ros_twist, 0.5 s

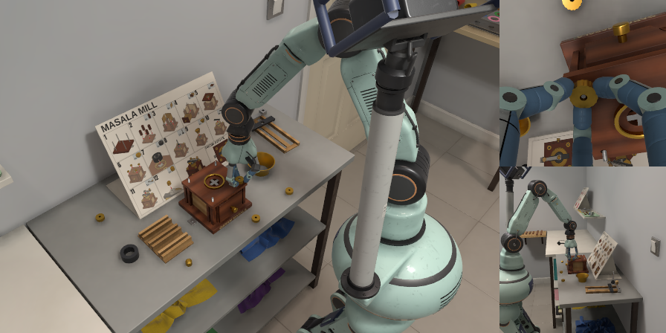R 371 163 118, 0 -1 -100, 71 70 0, 18, tips 0 -17 146, 16 10 146, -14 7 146. Base. Camera -310 814 1049, 51 -52 -68, -70 -71 2

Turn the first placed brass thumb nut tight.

twist: {linear: {x: -0.003, y: -0.003, z: 0.000}, angular: {x: 0.00, y: -0.01, z: -2.19}}
gripper: {position: 0.003}
thumb: {thumb_x: 0.000, thumb_y: 0.000, thumb_z: 0.000}
index: {index_x: 0.000, index_y: 0.000, index_z: 0.000}
middle: {middle_x: 0.000, middle_y: 0.000, middle_z: 0.000}
cmd_vel: {linear: {x: 0.000, y: 0.000}, angular: {z: 0.000}}
